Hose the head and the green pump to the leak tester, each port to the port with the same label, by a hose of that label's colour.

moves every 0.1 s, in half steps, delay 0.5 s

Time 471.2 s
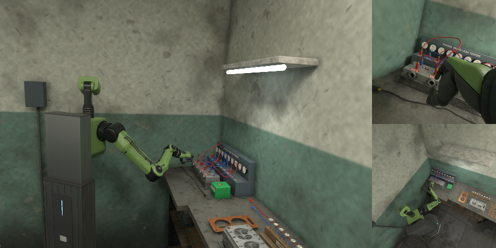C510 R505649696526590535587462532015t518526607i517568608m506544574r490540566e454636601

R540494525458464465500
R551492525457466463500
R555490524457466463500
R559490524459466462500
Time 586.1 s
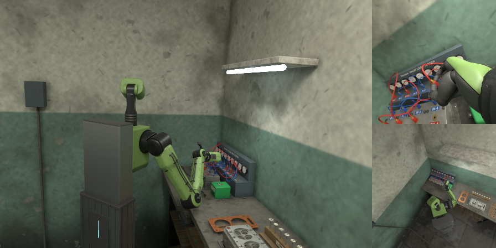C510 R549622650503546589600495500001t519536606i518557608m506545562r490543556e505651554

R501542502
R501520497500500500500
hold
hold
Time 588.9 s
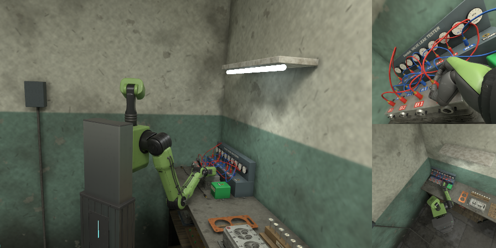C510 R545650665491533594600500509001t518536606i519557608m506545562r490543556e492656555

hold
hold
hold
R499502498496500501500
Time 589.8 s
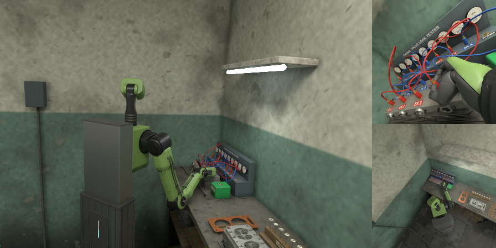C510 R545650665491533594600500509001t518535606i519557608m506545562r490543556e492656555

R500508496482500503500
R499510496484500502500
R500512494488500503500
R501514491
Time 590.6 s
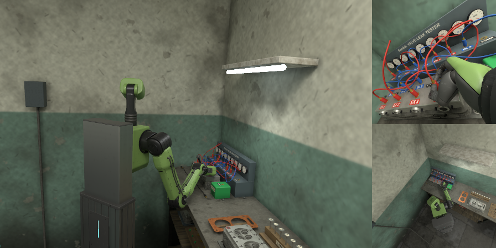C510 R545651664491547588600504508001t517535606i519557608m506545562r490543556e493655558

hold
R501508497
R500508500
hold
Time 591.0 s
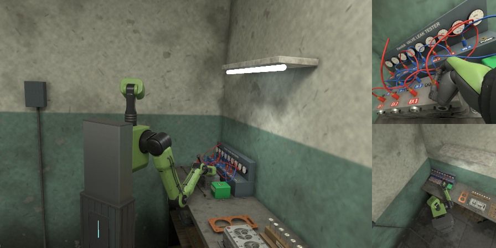C510 R545652664491548587600505507001t517535606i519558608m506545562r490543556e493655558

R498508501
hold
R499508496
hold
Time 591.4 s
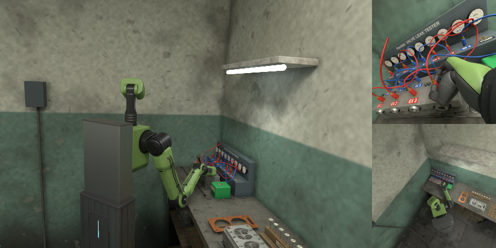C510 R545652664491548587600505507001t518535606i519557608m506545562r490543556e493655558

hold
R501508497
hold
hold
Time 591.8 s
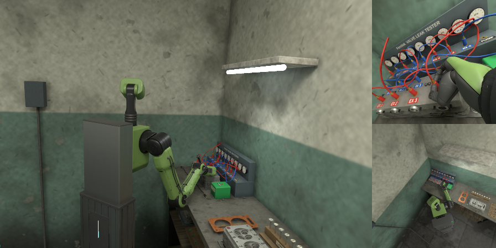C510 R545652664491548587600505507001t517535606i519558608m506545562r490543556e493655558

R499504498t501517492i504479484
R499500498t500506498i501492496
R500498494t500499500i500501500
R500494485t500498500i500502500
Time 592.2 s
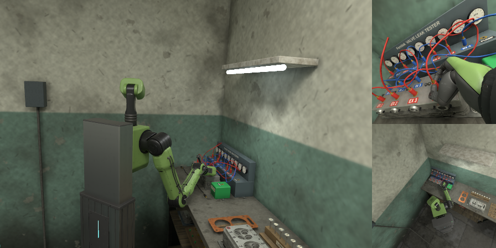C510 R545652664491548587600505507001t518535606i519557608m506545562r490543556e493655558

R500484474499502498500t500497499i500503499
R502472467500502496500t500496499i500504499
R502462461496500491500t500494500i499508499m500499505r500498504
R496460457490496485500m500499506r500497506
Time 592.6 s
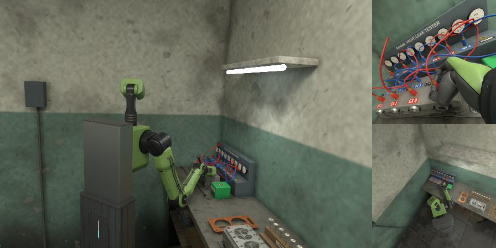C510 R545652664491548587600505507003t517534607i519558609m506545562r490543556e493655558

R485472456476488473500i499504500m500500506r500498508
R475494458464480463500m500500506
R471514464459472456500m500499505r500500504
R470522469459470456500m500499504
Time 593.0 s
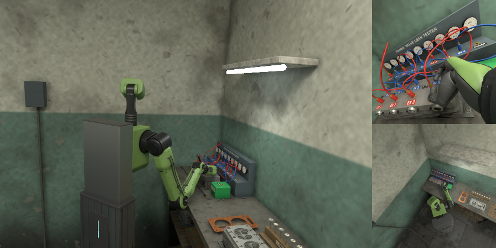C510 R546647657494550587600502506010t517529606i518564608m506545564r490542557e495655552

R469528471460470458500
R470528473458468459500
R471528475458466459500
R470524479460466458500
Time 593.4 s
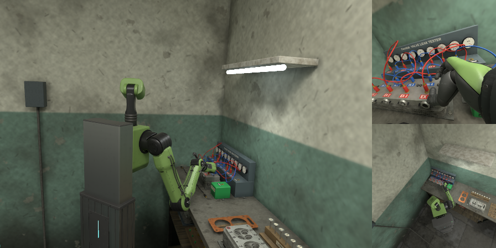C510 R542645648498568573596481520014t517526606i518568608m506544572r490540565e496655547

R471520481462464459500
R473512485464464458500
R476504492464462458500
R482498503465462456500
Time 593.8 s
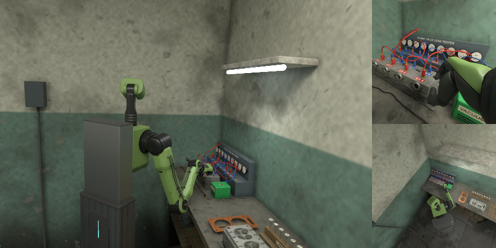C510 R537651641507586551580465548014t517526606i518568608m506544574r490540566e493656544

R490492519469462454500
R497488529471460453500
R504486542473462453500
R509484550475462452500
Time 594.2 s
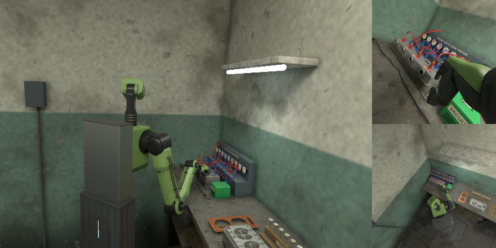C510 R532655637524592531553461575014t517526606i518568608m506544574r490540566e487658544

R514482557476462449500
R518484562478462449500
R528490564477464447500
R536496563478468449500
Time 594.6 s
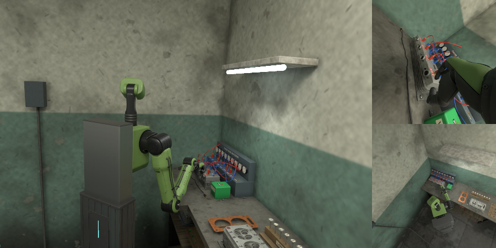C510 R532652642546586522518467593014t517526606i518568608m506544574r490540566e484658553

R538506547482478460500
R533514530488488475500
R520512513495494487500
R509504505498498494500
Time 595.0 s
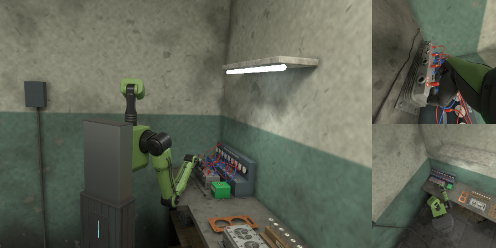C510 R537648654569569523483484597014t517526606i518568608m506544574r490540566e483656565

hold
hold
hold
R506502500
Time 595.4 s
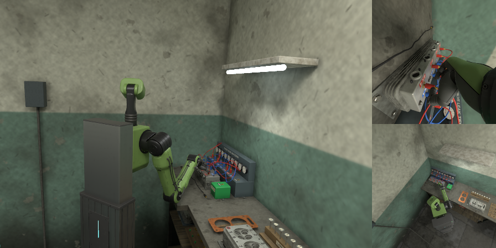C510 R544650662579556525471498596014t517526606i518568608m506544574r490540566e486654570

R513504501499502498500
R516502502
R514502503
R510502503499500498500
R504502500
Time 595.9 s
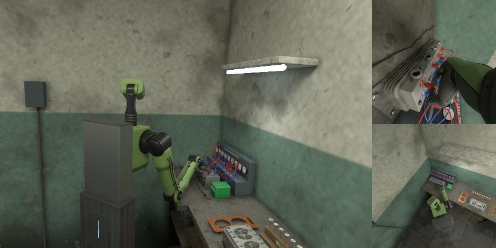C510 R545650662579555525471499596014t517526606i518568608m506544574r490540566e486653570

R502502499
hold
Rt500505500i500495500
R500500500
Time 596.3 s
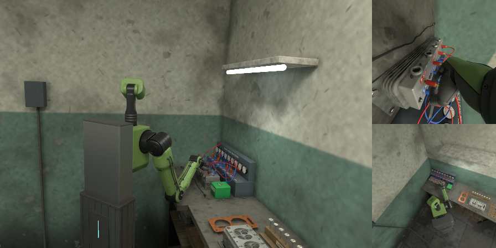C510 R548650662580555524472499596014t517526606i518568608m506544574r490540566e488653570

Ri500495500
Ri500495500
Rt500501500i501495500
Rt500502500i501495500
Rt500503500i501495500
